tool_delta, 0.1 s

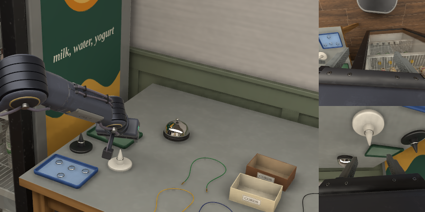R -65 768 1319, 9 71 70, -99 0 13, 70. L -490 532 1338, 0 100 0, -80 0 60, 110. Camera 846, 2 45 89, 100 -5 0

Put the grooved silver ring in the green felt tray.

R504500499500513500466 L500500500500500500500
